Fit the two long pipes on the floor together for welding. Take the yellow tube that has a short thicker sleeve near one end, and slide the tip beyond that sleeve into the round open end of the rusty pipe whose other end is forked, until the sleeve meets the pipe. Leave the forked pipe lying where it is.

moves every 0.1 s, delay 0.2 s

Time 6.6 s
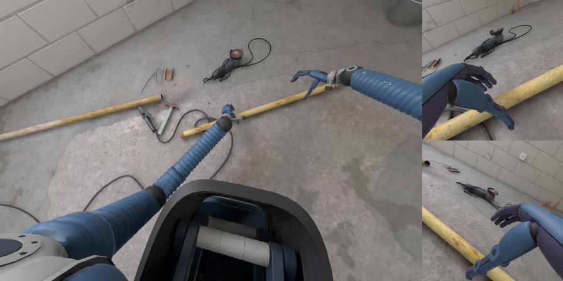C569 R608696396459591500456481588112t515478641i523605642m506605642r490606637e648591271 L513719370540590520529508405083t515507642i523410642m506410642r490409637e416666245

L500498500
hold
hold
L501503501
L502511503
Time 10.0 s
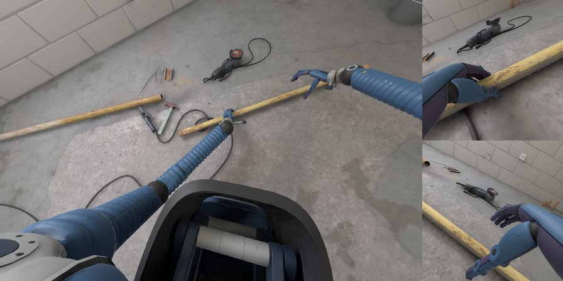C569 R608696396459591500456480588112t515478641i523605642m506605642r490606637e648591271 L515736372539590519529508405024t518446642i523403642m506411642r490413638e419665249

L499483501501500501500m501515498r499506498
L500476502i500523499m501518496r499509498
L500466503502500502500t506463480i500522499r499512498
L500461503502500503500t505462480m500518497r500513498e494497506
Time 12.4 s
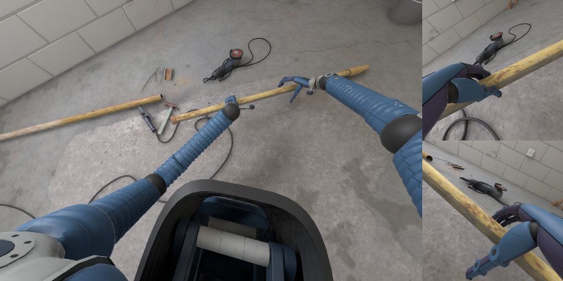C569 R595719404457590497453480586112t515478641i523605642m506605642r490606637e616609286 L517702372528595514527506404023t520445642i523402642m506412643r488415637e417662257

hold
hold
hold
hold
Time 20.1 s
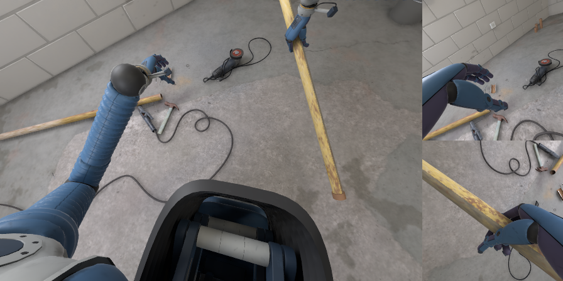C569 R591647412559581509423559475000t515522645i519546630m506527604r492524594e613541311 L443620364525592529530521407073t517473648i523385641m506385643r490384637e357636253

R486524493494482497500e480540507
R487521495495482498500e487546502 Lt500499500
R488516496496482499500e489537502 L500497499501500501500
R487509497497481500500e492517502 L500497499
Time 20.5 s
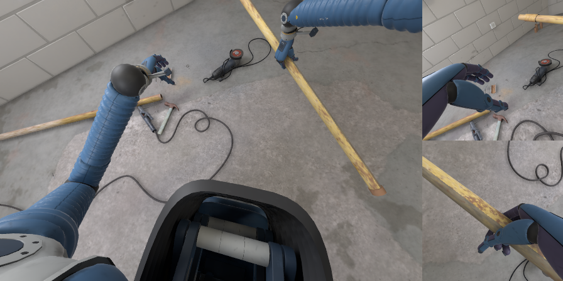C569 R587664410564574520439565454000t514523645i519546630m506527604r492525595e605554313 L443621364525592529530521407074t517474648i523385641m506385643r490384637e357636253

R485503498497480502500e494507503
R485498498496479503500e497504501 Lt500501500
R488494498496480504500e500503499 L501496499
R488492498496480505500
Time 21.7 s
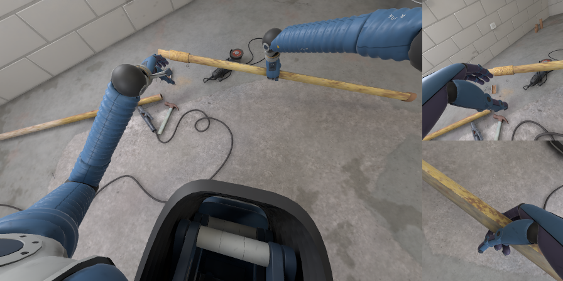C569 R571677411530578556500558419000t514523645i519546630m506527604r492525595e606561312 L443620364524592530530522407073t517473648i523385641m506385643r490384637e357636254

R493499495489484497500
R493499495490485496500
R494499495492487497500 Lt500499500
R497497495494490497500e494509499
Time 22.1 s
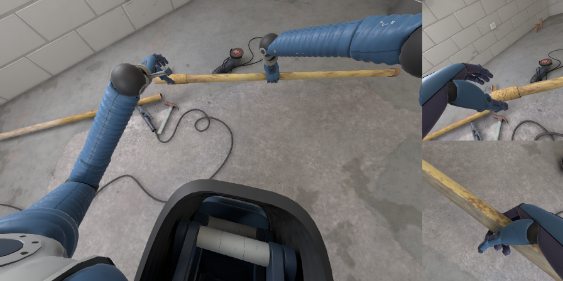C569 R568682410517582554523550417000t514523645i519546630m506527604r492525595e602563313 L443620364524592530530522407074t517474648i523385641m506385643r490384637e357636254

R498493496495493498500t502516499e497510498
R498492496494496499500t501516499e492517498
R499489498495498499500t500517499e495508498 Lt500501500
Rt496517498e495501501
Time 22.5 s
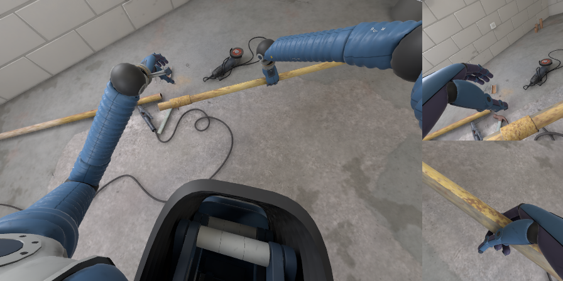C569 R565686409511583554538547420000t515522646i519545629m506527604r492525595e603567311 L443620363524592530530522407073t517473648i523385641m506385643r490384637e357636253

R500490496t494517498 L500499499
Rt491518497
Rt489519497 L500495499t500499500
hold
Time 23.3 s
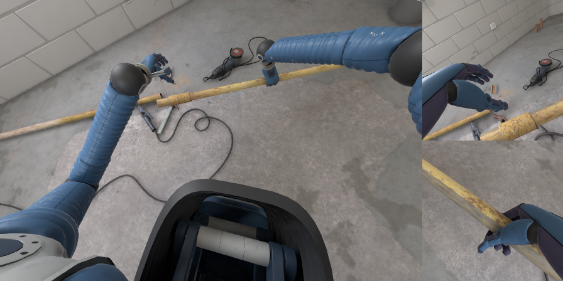C569 R565687409510584553538546420000t515523645i519546630m506527604r492524594e603568311 L443619363524592530530522407073t517473648i523385641m506385643r490384637e357636254

hold
hold
L506507500t500499500
L514518500500501500500
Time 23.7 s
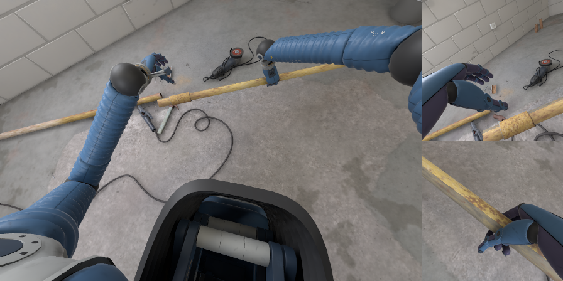C569 R566686409511584553538546420000t514523645i519546630m506527604r492524595e603567311 L443619363524592530530522407074t517474648i523385641m506385643r490384637e357636254

R500487497496499499500 L522528501500503500500e514511493
R500487497 L526533502500503500500e516512494
L530535502500503501500t500501500
L530535502500503501500
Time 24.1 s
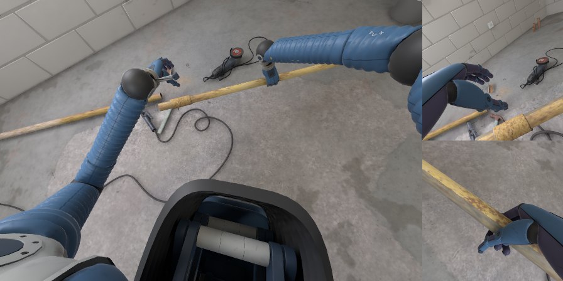C569 R566687409511584554539546420000t514523645i519546630m506527604r492524595e603567311 L450629364525593529527522406073t517473648i523385641m506385643r490384637e362641252

L526530502501503500500
L520526501
R500486498496501498500 L514520500t500499500
L508514500e506504497
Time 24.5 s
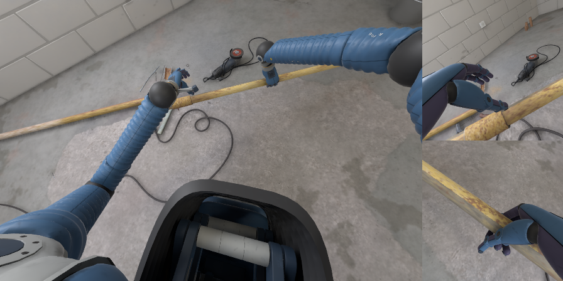C569 R566687409510584553539546420000t514523645i519546630m506527604r492524595e603567311 L462645365525593528523522405074t517474648i523385641m506385643r490384637e370647249

L503506500e502501499
R500487497496500497500 L501500500500500500500
Lt500501500
L500497499
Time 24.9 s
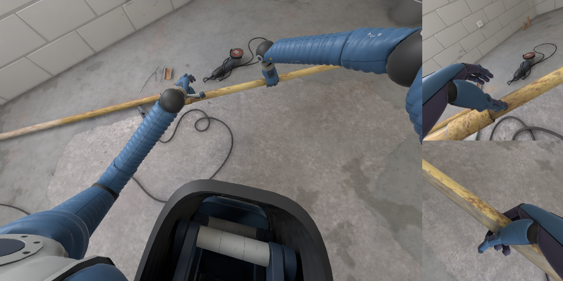C569 R566687409511584553538546420000t514523645i519546630m506527604r492524595e602568312 L465651366525593528523522405073t517473648i523385641m506385643r490384637e372648248

L500498499
R500487497 L502503497
L504510495500499500500
L505517494t500499500
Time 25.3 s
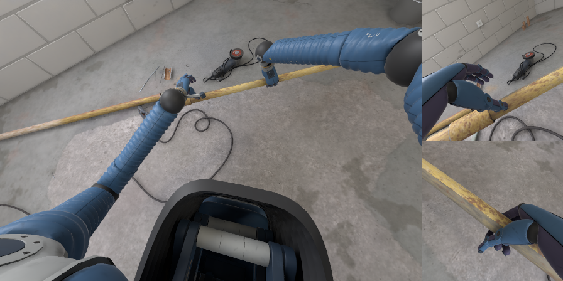C569 R566687409512584553539545420000t514523645i519546630m506527604r492524595e602568312 L465652366525593528523522405074t517474648i523385641m506385643r490384637e372649248

R500487498496500500500 L504522495501498500500
L503520497e505505490
L502516498e502502494
R500486497 L500509499t500501500e502501497
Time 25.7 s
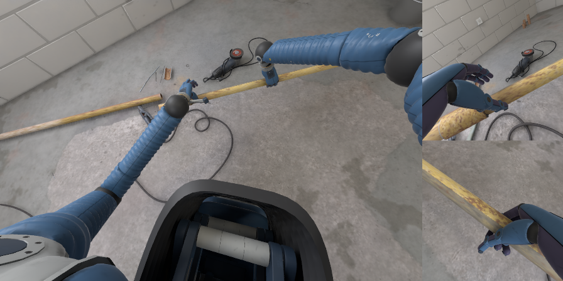C569 R566687409512584553539545420000t514523645i519546630m506527604r492524595e602568312 L467661364525593528525522406073t517473648i523385641m506385643r490384637e374651242

L500504499
L500500500
hold
Lt500499500
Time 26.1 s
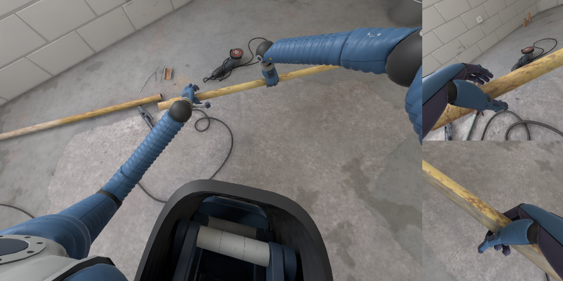C569 R566687409511584553539545420000t514523645i519546630m506527604r492524595e602568312 L467666363525593528525522406074t517474648i523385641m506385643r490384637e374652241

hold
hold
hold
Lt500501500
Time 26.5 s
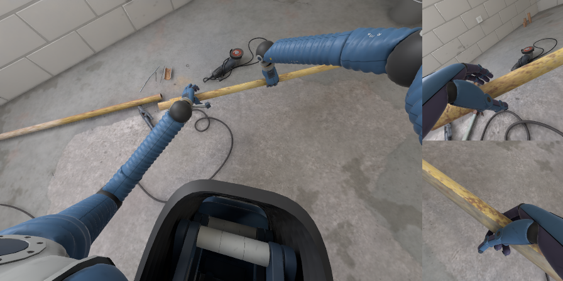C569 R566687409511584553539545420000t514523645i519546630m506527604r492524595e602568312 L467666364525593528525522406073t517473648i523385641m506385643r490384637e374652241

L500496500
hold
hold
Lt500499500
hold
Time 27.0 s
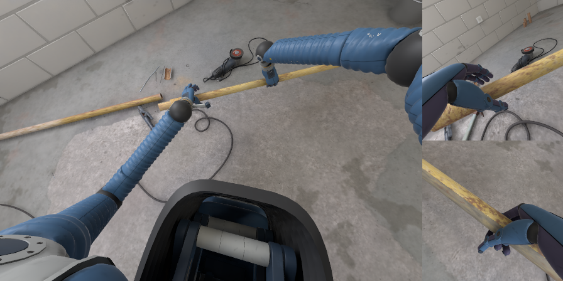C569 R566687409511584553539545420000t514523645i519546630m506527604r492524595e602568312 L467665364525593529525522406074t517474648i523385641m506385643r490384637e374652241

Lt500514500i500514503m500516501r500514502
Lt500495500i501519504m500519502r500519503
Lt497494499i501519503m500519501r500519503
Lt498483499i500513501m500517499r500515500
Lt502470494i500508499m500512498r500511499
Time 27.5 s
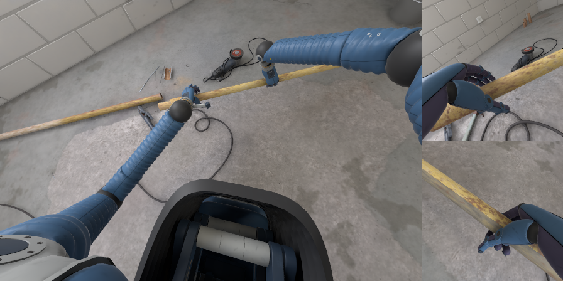C569 R566687409511584553539545420000t514523645i519546630m506527604r492524595e602568312 L467665364525593529525522406055t516473648i524403644m506403644r490402640e374652241

Lt505469493i499506499r500508498
Lt506468490i500505498m500504499
Lt507466486i499508498m501506498r500502499
Lt507465483i499511499m501511497r500503499
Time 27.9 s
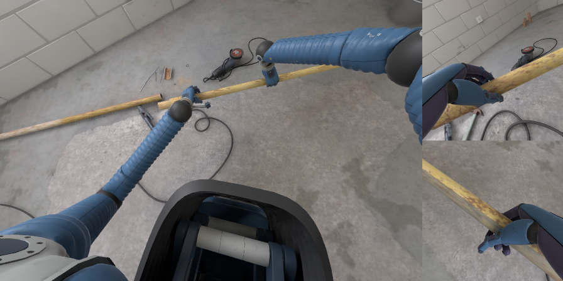C569 R566687409511584553538545420000t514523645i519546630m506527604r492524595e602568312 L467665364525593528525522406028t517451645i524406643m506411643r490412638e374652241

R500487497 Lt506468485i498515500m501515497r500506498
Lt504471486i498519500m501518497r500510498
Lm500517497r500514498
L500497500t503470487r500516498
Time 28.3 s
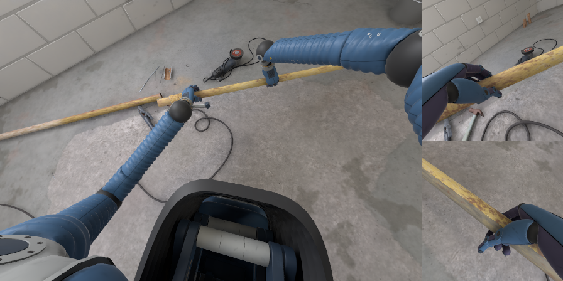C569 R566687409511585552538545419000t514523645i519546630m506527604r492524594e602568312 L467665364525593529525523406027t519447642i525402642m507409643r489411637e374651241

R499488498 L500499499
R498491498498498497500 L500504497500498500500
R497496500498496496500 L500511495500497499500t505469487r501502500
R496500501498496496500 L500518492500496498500r502503500
R494504503498495495500 L501524490500495498500r502505500
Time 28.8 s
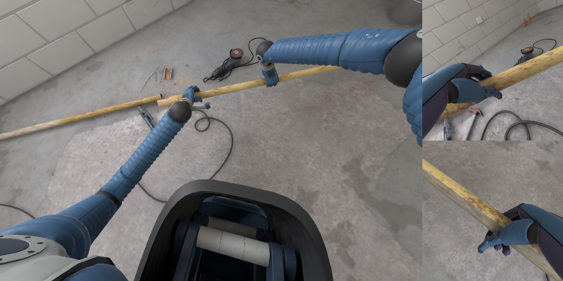C569 R566688410511584553539545420000t514523645i519546630m506527604r492524594e601569312 L467667363525592529525523406028t518449643i524403642m506410643r489413637e375652239

R493508504498494495500 L502530489501494497500t503468487r502509500e515511475
R492510505498493495500 L502534488501493497500t502468487r501513499e516510473
R492510505499493494500 L502535488501493497500t501468487r501516498e519511473
R492510505499493494500 L502534489502494497500e521510474
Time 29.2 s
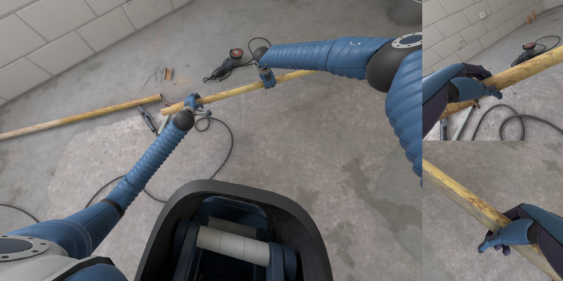C569 R563696412511583554546544423000t514523645i519546630m506527604r492524594e592576313 L467680359527591531533522408029t519449642i524402642m506409643r490411638e379656228

R492512505499493495500 L503535489502494497500e522510475
R492515505498494496500 L503531490501493499500t506467488r500503499e523509480
R491517507497494499500 L504523492499493502500r500505498
R491513505496494501500 L503509495498495503500r501508497
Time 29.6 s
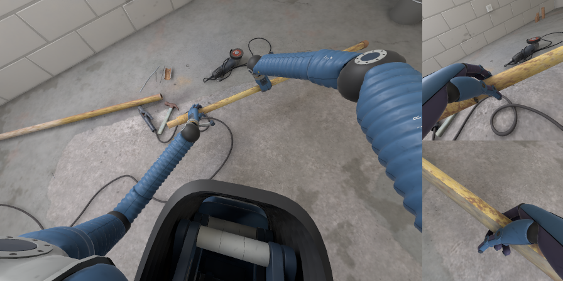C569 R560707416509582557555543428000t514523645i519546630m506527604r492524594e581585313 L468696355528589536542522412030t517450641i524402642m506409643r489412638e387660216

R494503502496496502500 L502494499498497504500t504469489r501511498
R497493498496499502500e488518493 L500486503498499505500t503468489r501514498
R500487497496499501500e494514494 L501486503498500504500t502468489r501517498
R501488496e508498500 L501491501
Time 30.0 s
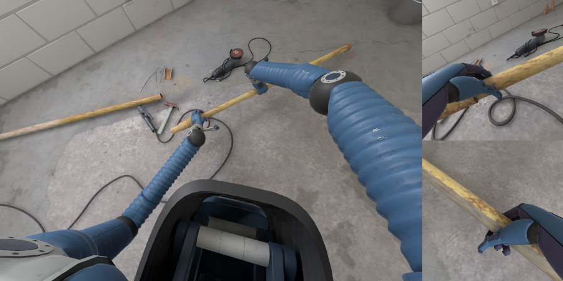C569 R556716419503583555557544430000t514523645i519547630m506527604r492524594e572594310 L469699353522591536546523414029t519450641i524402642m506409643r489411637e392661216

Re508494503
Re507492504 L500496501499499501500
Re507492504
Re507492504
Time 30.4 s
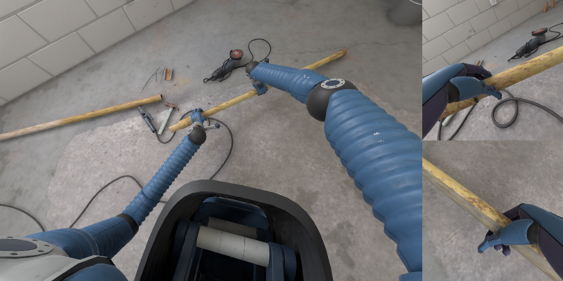C569 R556717419501584554556544430000t514523645i519547630m506527604r492524594e573597309 L469698353520592534544523413029t518450641i524402642m506410643r489412637e392662218

Re506492504 L500497500
Re506492504
Rt502491500i498512504m499508512r499507512e506492504
Rt503487500i497511503r498507512e506492504
Rt503482499i495515506m499509512r498508512e506492504
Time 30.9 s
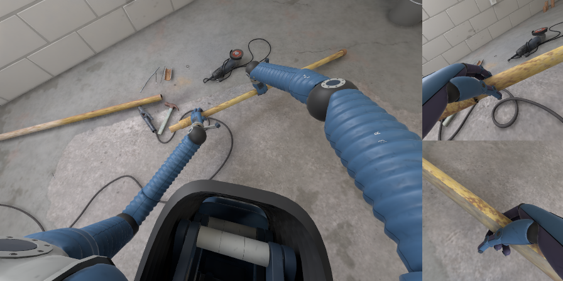C569 R556717419501584554555545430000t514523645i519547630m506527604r492524595e573596309 L469698353520592534544522413029t518450641i524402642m506410643r489412637e392662218

R502500499501500500500t500492500i495516505m499511511r499510511e489504500 Lt505468489r501503500
R502501499t499503500i496517504m499512510r499511510 Lt504468489r502504499
Rt498509500i497517503m499513510r500511510 Lr502506499
Ri497518502m499514509r500513509 Lt503467488r503509497
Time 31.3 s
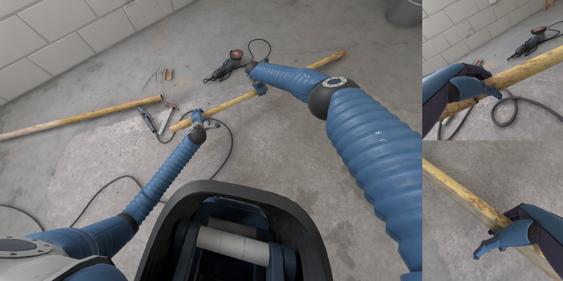C569 R557717421501582557556547431031t517509645i514568638m505541622r490537613e574595310 L470700354521592532544521413029t518451642i524403642m505410643r489412638e392662218

Ri499518501m499515508r500513508 Lr503510497
Rt499500499i504519500m500515507r500514508 Lt503466488r503511497
Rt499498499i508518499m501516506r500515507
Ri508512500m502517505r500515506
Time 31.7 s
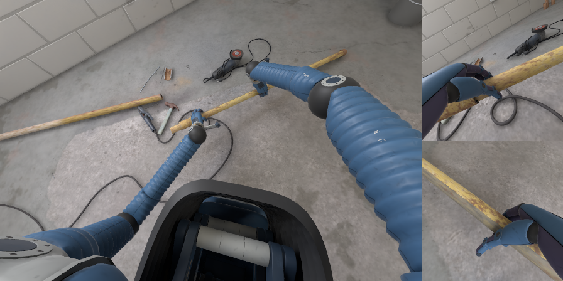C569 R557717420501583555556545431044t516517645i512592640m503560635r490554625e573595310 L470700354521592532545520413030t517451641i524403642m505410643r489412638e392662218

R500496499t500498500i506507501m502517505r500516505
Ri503504501m501518503r500517504
R500494498i502504501m501518502r500517503
R500491496i501505500m500518501r500517502
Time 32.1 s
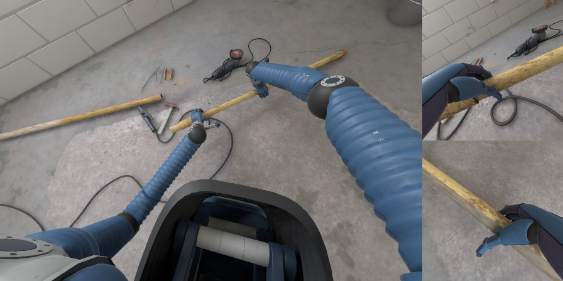C569 R557717420501583555556545430065t515515644i521607641m505582642r490573634e573595310 L470699354521592532545520413030t517451642i524403642m505410643r489412638e393662218

R501483492i501505500m501519500r500518500
R500475486m500517499r500517500
R501466479m500513499r500513500
R500460474501500500500r500509500
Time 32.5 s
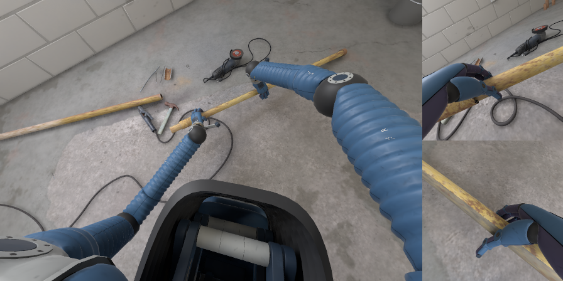C569 R557713417501583555556545431081t515514644i523614641m506606643r490596636e583589311 L470699354521592532545520413030t517451642i524403642m505410643r489412638e393662218

R500457471502500500500r500507501 L499490502
R500457470503499501500r500506501 L497489505
R501458469504499501500t501505501r499506501 L493489511502501502500
R501458469504500501500t501505503r499505500 L489491517502502502500
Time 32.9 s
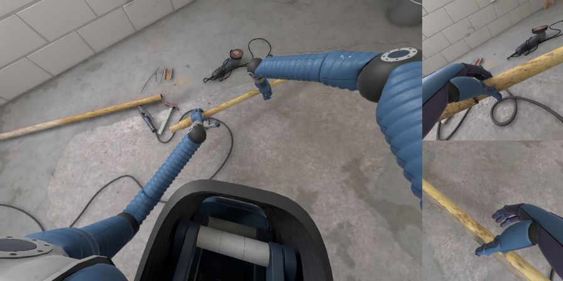C569 R556697406502582558556547432084t515516646i523614641m506615642r490610637e603574310 L469699355521592532545520413030t517451642i524403642m505410643r489412638e392662219

R501461470504500501500 L485495524502503502500
R501466472503500500500t501505500 L482498530502504501500e486493525
R501472476502500500500t500505499 L480501536502504501500e484492529
R501478483502500500500t500505499 L478505540503504501500e486491531
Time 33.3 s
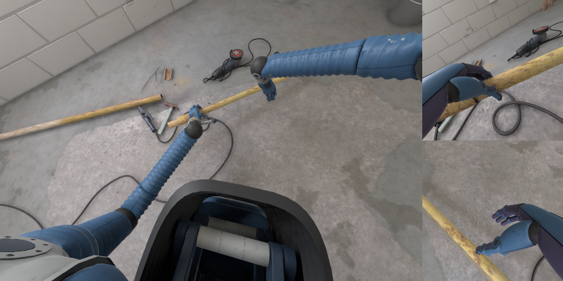C569 R557681393501578563556552435080t516520648i523614641m506615642r489615637e618562306 L464700363523592532542520412030t517451642i524403642m505410643r489412638e387660227

R501486489t500505500 L477508542503504500500e488491531
Rt501505501 L477509542503504500500e491491532
Rt501505500 L478509542503505500500
Rt501500500 L479509543503505500500
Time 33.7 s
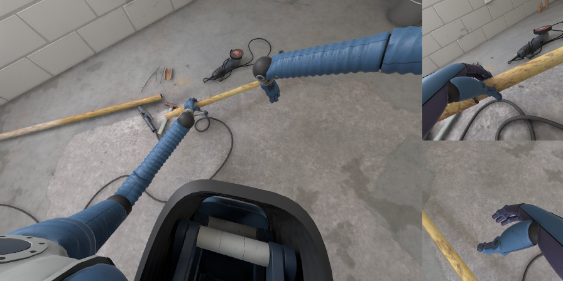C569 R557674387501577564556553436074t516526647i523614641m506615642r489615637e623558305 L455706381527591531537520409030t517451642i524403642m505410643r489412638e381655241

Rt499494499 L480507544503504500500
Rt500497500 L480506545503504501500
Rt500501500 L480504546503505501500e499485541
Rt501505500 L481503546503505501500e499482543
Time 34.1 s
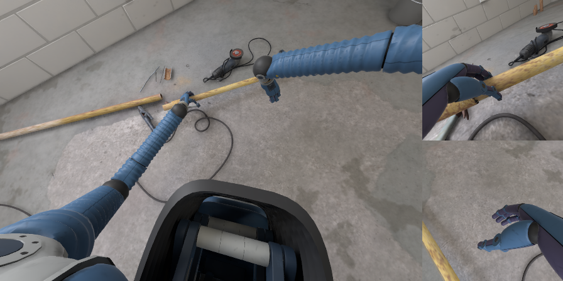C569 R557674387501577564556553436074t517526647i523614641m506615642r489615637e623558304 L447715399532590529531520407030t517451642i524403642m505410643r489412638e380650256

R501497499t500503500 L482504546503504500500e504483544
Rt500501500 L484508545503504500500e510483544
L486512540503504500500
Rt500499500 L489514532503503499500
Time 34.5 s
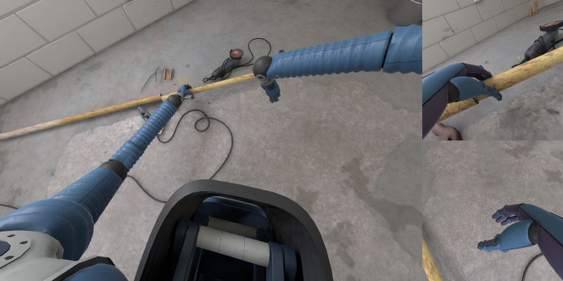C569 R557674387501577564556553436071t517529647i523614641m506615642r489615637e623558304 L440721419536589527524520405030t517451642i524403642m505410643r489412638e380642277

Rt500499500 L493516522503501499500
L496515513503500500500
L497510506503500500500
R500497500 L498504503
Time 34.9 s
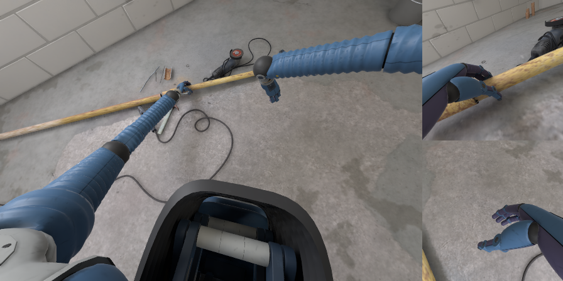C569 R557674387501577564556553436072t517528647i523614641m506615642r489615637e623558304 L437732432540588527521519404030t517451642i524403642m505410643r489412638e387636291

L499498502503500501500
L499494500
hold
hold
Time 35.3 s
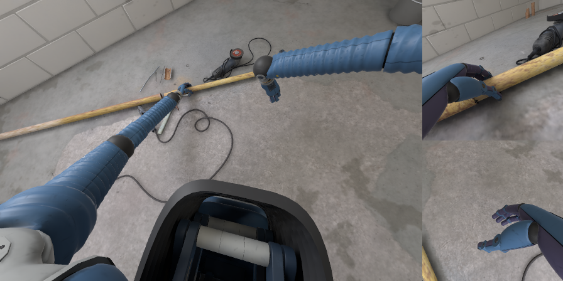C569 R557674387501577564556553436072t517528647i523614641m506615642r489615637e623558304 L436737433542587527521520404030t517451642i524403642m505410643r489412638e389635293

hold
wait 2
R499497500
hold
hold
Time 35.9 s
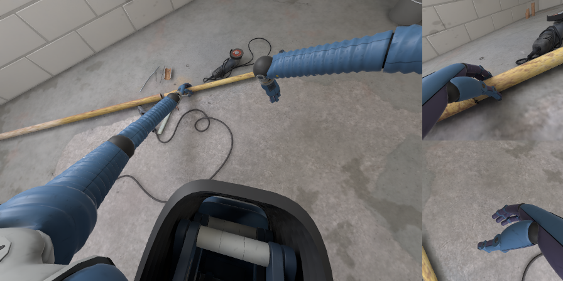C569 R557674387501577564556553436072t517528647i523614641m506615642r489615637e623558304 L436737433542587527521520404030t517451642i524403642m505410643r489412638e389635293

hold
L496491502
L492491503
L487492502t507466488r500503500
L483492500r500505499
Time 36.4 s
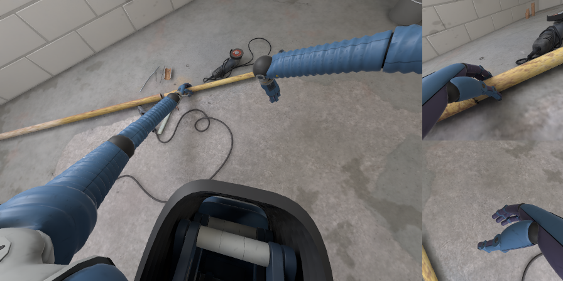C569 R557674387501577564556553436072t517528647i523614641m506615642r489615637e623558304 L436737433542587527521520404030t517451642i524403642m505410643r490412638e389634294

L482493499r499507499
L484493499t503466488r499510498
Lt502466488r499513498
Lt501466488r499514498
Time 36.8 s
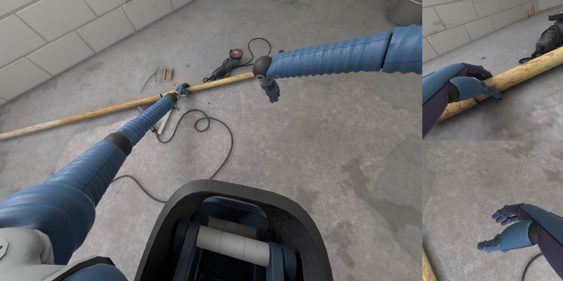C569 R557674387501577564556553436072t517528647i523614641m506615642r489615637e623558304 L432737433542587527520521404030t519452642i524403642m506410643r490412638e387632295

L494493499
hold
Lt506467488r500491500
Lr500482499
Lr501482499
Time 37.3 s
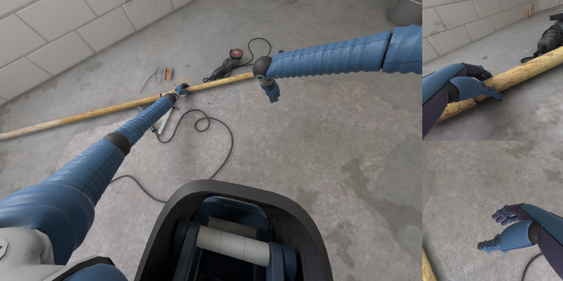C569 R557674387501577564556553436072t517528647i523614641m506615642r489615637e623558304 L431737433542587528519521404030t517452642i524403642m505410643r489412638e386632295

L495492501t505468489r500482498
Lt503468489r500490499
Lt502468489r499498501
Lt501468489r499503502
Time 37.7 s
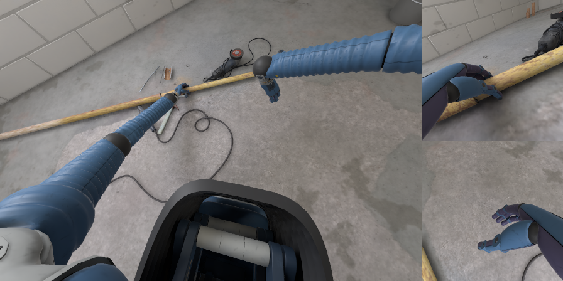C569 R557674387501577564556553436072t517528647i523614641m506615642r489615637e623558304 L431738433541587527520521404030t519451641i524403642m505410644r490391636e386632295

hold
hold
hold
L495492500
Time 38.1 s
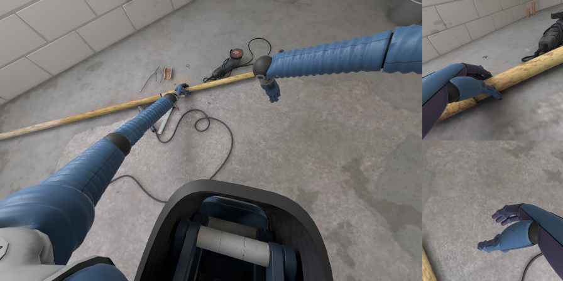C569 R557674387501577564556553436072t517528647i523614641m506615642r489615637e623558304 L431738433541587527520520404030t517451641i523402642m505409644r489393638e386633295

L494492499
L493492498
L491492498
L490492498
L489492499
L488492499
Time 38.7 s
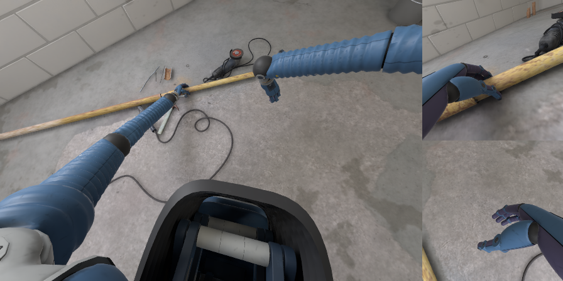C569 R557674387501577564556553436072t517528647i523614641m506615642r489615637e623558304 L430738433541587527520520404030t517451641i523402642m505409644r489393638e386632294

L488492498
L487492498
L488492498
L488492498
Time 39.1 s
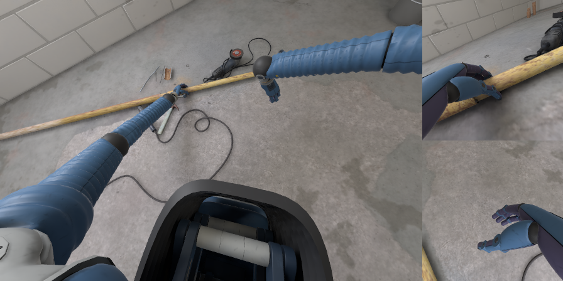C569 R557674387501577564556553436072t517528647i523614641m506615642r489615637e623558304 L427738432541587527520520404030t517451641i523402642m505409644r489393638e384631294

L488492498
L488492498
L488492498
L488492498
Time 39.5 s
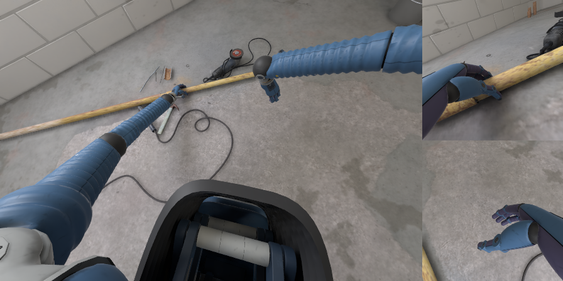C569 R557674387501577564556553436072t517528647i523614641m506615642r489615637e623558304 L425738432541587527520520404030t517451641i523402642m505409644r489393638e382631294

L487492498
L487492498
L488492498
L489492498
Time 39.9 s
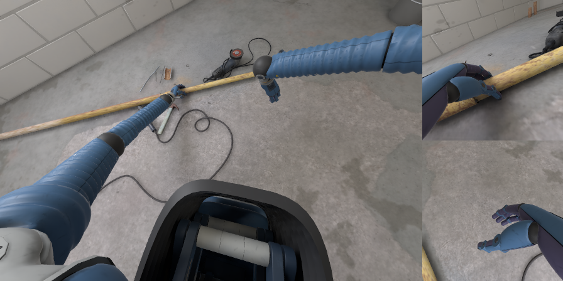C569 R557674387501577564556553436072t517528647i523614641m506615642r489615637e623558304 L423738431541587527520520404030t517451641i523402642m505409644r489393638e381630294

L488492498
L488492498
L487492498
L488492498
